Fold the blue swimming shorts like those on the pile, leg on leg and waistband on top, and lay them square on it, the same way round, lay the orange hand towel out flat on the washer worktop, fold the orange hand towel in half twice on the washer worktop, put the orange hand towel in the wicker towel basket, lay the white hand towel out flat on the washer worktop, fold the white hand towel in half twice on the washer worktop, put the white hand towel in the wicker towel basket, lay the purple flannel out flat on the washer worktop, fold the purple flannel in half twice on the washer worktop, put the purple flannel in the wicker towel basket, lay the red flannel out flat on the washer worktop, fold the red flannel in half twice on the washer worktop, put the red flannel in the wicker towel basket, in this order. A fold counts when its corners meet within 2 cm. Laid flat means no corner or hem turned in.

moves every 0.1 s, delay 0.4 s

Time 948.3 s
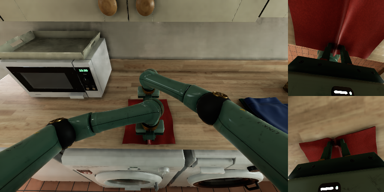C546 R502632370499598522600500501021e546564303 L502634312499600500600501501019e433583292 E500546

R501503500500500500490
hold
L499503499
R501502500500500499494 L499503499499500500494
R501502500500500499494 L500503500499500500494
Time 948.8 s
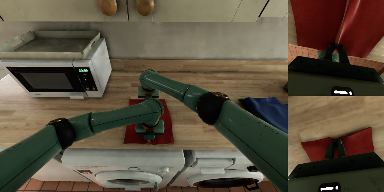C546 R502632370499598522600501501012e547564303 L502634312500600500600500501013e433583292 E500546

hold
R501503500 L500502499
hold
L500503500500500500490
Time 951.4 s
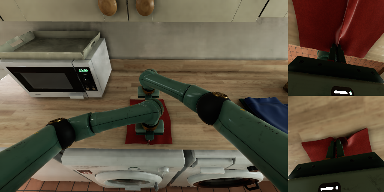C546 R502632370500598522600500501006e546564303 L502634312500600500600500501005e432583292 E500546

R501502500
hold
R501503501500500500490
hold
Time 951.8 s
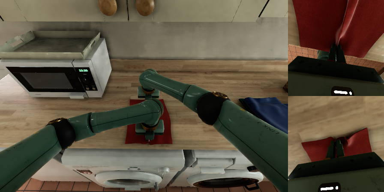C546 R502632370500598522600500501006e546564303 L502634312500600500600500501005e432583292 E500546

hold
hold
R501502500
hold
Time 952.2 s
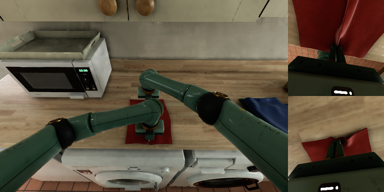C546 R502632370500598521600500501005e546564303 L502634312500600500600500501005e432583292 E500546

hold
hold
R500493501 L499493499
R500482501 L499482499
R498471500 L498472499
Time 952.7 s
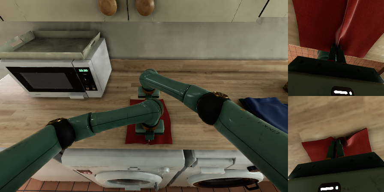C546 R502632370500598522600500501005e546564303 L502634312500600500600500501005e432583292 E500546

R495466497 L496466497
R491465494 L490464494
R485466491501500500500 L485466491
R481467489 L481468488e481478508
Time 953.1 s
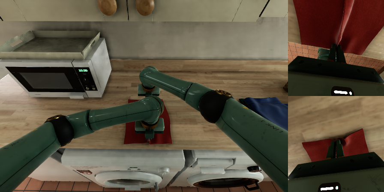C546 R502625369500598522600500501005e549561304 L501627311500600500600500501004e431578294 E500546

R479469488 L479469487e480478506
R478471487500500500500 L478471487e479476506
R477472488501500500500 L477473488e478476504
R479477489 L478477489e480480502
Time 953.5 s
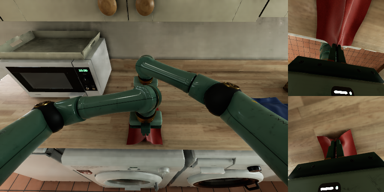C546 R496611366500597523600500501005e550556306 L496612308500600500600500501004e425568299 E500546

R480481490501500500500 L481481490
R485487492 L485487492
R489491494 L489490494
R494496497 L494495496
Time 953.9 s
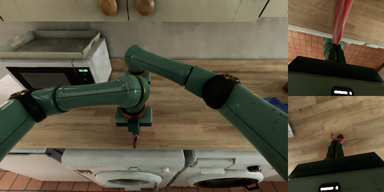C546 R487599361500597524600500501005e546550307 L486601303500600500600500501004e415559300 E500546

R498498499
hold
hold
hold
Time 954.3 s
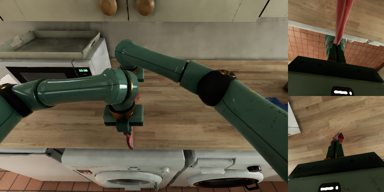C546 R482595358500597525600500501005e542548306 L481597300500600500600500501004e411555300 E500546

hold
hold
hold
hold
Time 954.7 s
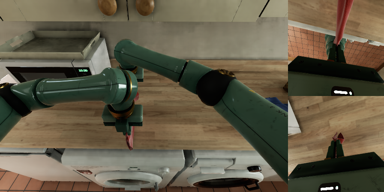C546 R482595358500597525600500501005e542547306 L481597300500600500600500501004e410555300 E500546

hold
hold
hold
hold
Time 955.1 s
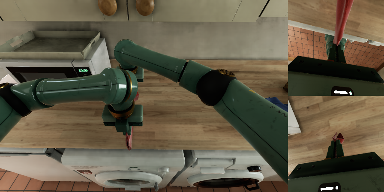C546 R482595358500597525600500501005e542547306 L481597300500600500600500501004e410555300 E500546

hold
hold
hold
hold
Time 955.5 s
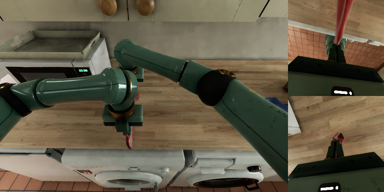C546 R482595358500597525600500501005e542547306 L481597300500600500600500501004e410555300 E500546

hold
hold
hold
hold
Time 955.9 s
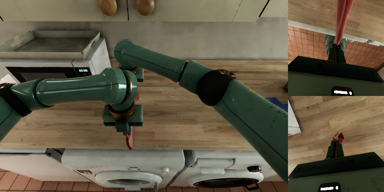C546 R482595358500597525600500501005e542547306 L481597300500600500600500501004e410555300 E500546

R505501501500500501500 L505502502500500501500
R510504504500500502500 L510504504500500503500
R516507505500500504500 L516506504500500504500
R520509504500499506500e527506503 L519509503500500505500
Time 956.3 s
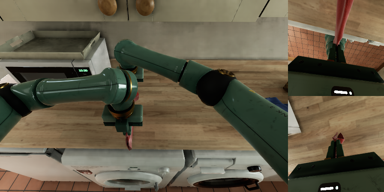C546 R482595358500597525600500501005e542547306 L481597300500600500600500501004e410555300 E500546

R520511502499499507500e531509500 L520510502500500506500
R519511500499499507500 L520511500501500507500
R519512499499499506500 L519512499501500506500
R519513499499499506500 L518512499500500506500e529505501
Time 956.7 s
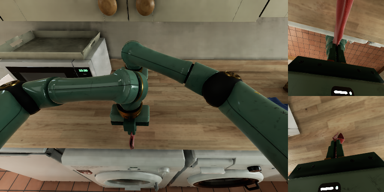C546 R488598360494597525600505502005e551550307 L487600302494600499600506501004e419554303 E500546

R518514499498500506500 L518513498500500506500
R517514499498500506500 L518514497500500505500
R517515498499499506500 L517514498501500505500
R517515498499499506500 L517515498501500505500
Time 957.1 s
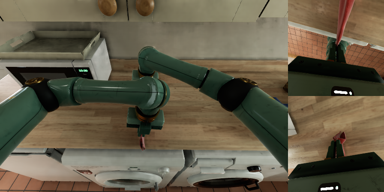C546 R496603360485596523599515503005e562556306 L495605302485599499599515501004e432555305 E500546

R517515498499499506500 L517515498500500505500
R517516498499500505500 L516515497500500505500
R516516498500500505500 L516516497500500504500
R516516498500499504500 L516516498500500503500e522513491
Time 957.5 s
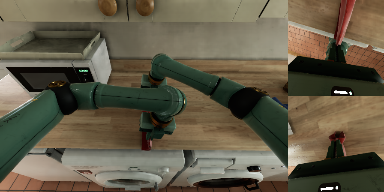C546 R503610360477595520597523503005e571561303 L503612302477597499597523501004e444557304 E500546

R516516499500499504500 L516516498500500503500e522514490
R516517499500500504500 L515516498501501503500
R515517498500500503500 L515517498501501503500
R515517498501500503500 L515517498500500503500
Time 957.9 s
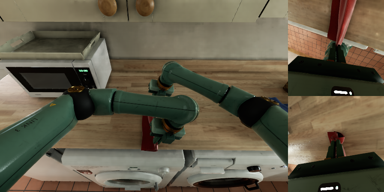C546 R510616360471594520596529504005e577565300 L509618301471596499596529501004e452559302 E500546

R513516498501500503500 L513515498500500503500
R511513499500500503500 L511513498500500502500
R508509499500500502500 L508510499501500502500
R505507499500500502500 L505507499
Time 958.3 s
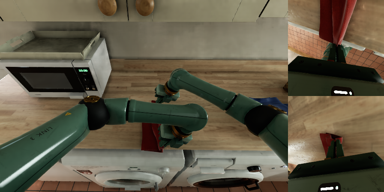C546 R517624359466592519594534505005e584571295 L517626300466594499594534501004e464565296 E500546

R503503499
R501501499
L500500500
hold
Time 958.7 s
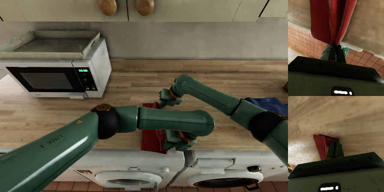C546 R521629359463591519593537505005e587573293 L520631300463593499593537501004e470567293 E500546

hold
R502500499500500498500 L502499499500500499500
R504499499500500496500 L504499499500500497500
R507499499500501495500 L506499499500500495500
R508499500500501494500 L508499499499500494500
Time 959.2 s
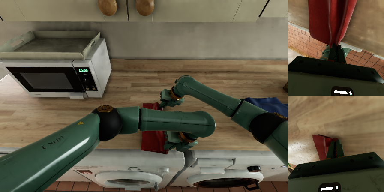C546 R521629359463591519593537505005e587574293 L521631300463593500593537501004e470567292 E500546

R508499500500500494500 L508499499500500494500
R507499499500500494500 L506499499500500495500
R505499499500501495500 L505499499500500496500
R503499499 L503500499500500496500
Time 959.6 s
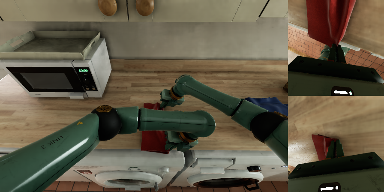C546 R523629359468593520595532504005e587572293 L523630300468595500595532501004e469568293 E500546

R502500499500500498500
hold
R500500500 L501499499
hold
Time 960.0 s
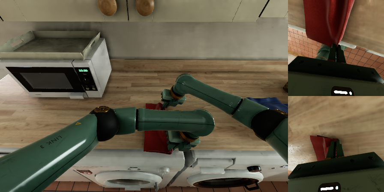C546 R526628359475595520597525503005e587571294 L525630300475597499597525501004e468569293 E500546

hold
hold
hold
R500500500
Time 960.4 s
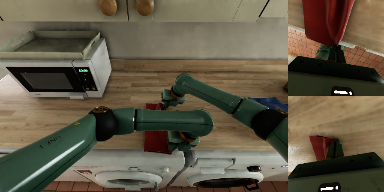C546 R526629358476595520597524503005e587571294 L526630300476597499597524501004e467569293 E500546

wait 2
R500500499 L500500499
R500500497 L500500497
R501501496 L500499496e500504498
R501501495 L500499495
R500500495 L500500495
R500500496 L500500496
R500500497 L500500497
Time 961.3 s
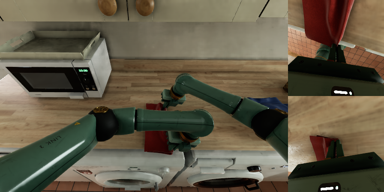C546 R526629358476595520597524503005e587571294 L526630299476597500597524501004e467570293 E500546

R500500498499500500522 L501500498500500500522
R503500499499500502500 L503500498500500498500
R507498500500499504514 L505499499500500495511
R512497499500499504500 L508498500500500494500
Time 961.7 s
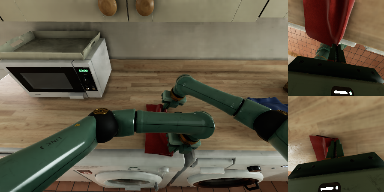C546 R527629356476595520597524503005e589571293 L526630298476597500597524501004e467571292 E500546

R515497499500500503507 L511497500500500495507
R515495500500500503500 L511496500500500495500
R513493500 L509495499500500495500
R510492500 L504492499500500496500
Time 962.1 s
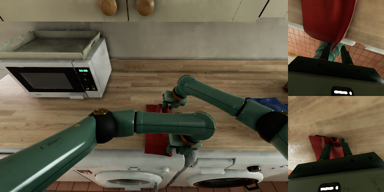C546 R529628356472594519596527504033e592571291 L527630297480598499598520501033e466572292 E500546

R505491500500500498500 L502490499500500496500
R504488500500500497500 L501487500500500497500
R503485500500501497500 L500485500500500497500
R503485500500501497500 L500484500
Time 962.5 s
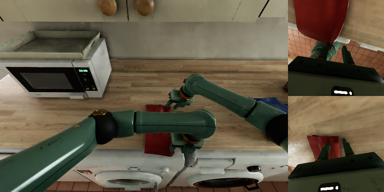C546 R535626356469593519595531504040e596570289 L531629297487599500599513501040e466572292 E500546

R501486499500500498500 L500485499500500498500
R500488499500500498500 L500488500
R500491500500499498500 L500491500500500499500
R500494499501496497500 L497492499500503500500
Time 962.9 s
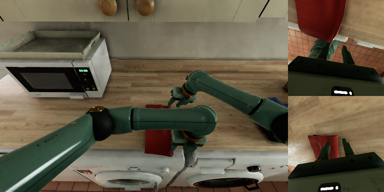C546 R537621356473594520596527503040e597567291 L532623297492600500600508501040e464569294 E500546

R500496498502493496500 L493493498501507500504
R500495497503489494500 L489492497501510500500
R500495497503487492503 L487490497501513499500e488501504
R500495496503486491500 L486490498501514499500
